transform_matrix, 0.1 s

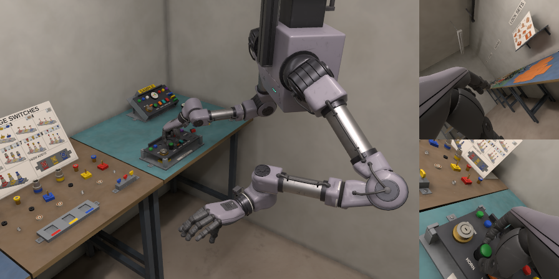R 399 -408 77, 3 0 -100, 91 -41 2, 11, tips 14 28 124, 22 63 125, 5 45 63, -12 42 56, -28 40 51. L 378 374 228, 60 22 -77, -72 -26 -64, 96, tips 15 12 123, 26 -105 124, 5 -106 125, -16 -106 122, -40 -102 103. Base. Camera 487 1156 981, -15 -86 -49, -99 17 1
right matrix: 0.412 0.911 0.027 0.399 0.911 -0.413 0.004 -0.408 0.015 0.023 -1.000 0.077; gripper: 0.011; thumb: 0.014 0.028 0.124; index: 0.022 0.063 0.125; middle: 0.005 0.045 0.063; ring: -0.012 0.042 0.056; little: -0.028 0.040 0.051
left matrix: 0.338 -0.721 0.604 0.378 -0.941 -0.259 0.217 0.374 0.001 -0.642 -0.767 0.228; gripper: 0.096; thumb: 0.015 0.012 0.123; index: 0.026 -0.105 0.124; middle: 0.005 -0.106 0.125; ring: -0.016 -0.106 0.122; little: -0.040 -0.102 0.103
base: 0.000 0.000 0.000

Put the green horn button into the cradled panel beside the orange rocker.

right matrix: 0.412 0.911 0.028 0.399 0.911 -0.413 0.004 -0.408 0.015 0.024 -1.000 0.074; gripper: 0.000; thumb: 0.018 0.045 0.119; index: 0.021 0.048 0.120; little: -0.027 0.040 0.051
left matrix: 0.338 -0.721 0.605 0.378 -0.941 -0.260 0.216 0.373 0.001 -0.642 -0.766 0.227
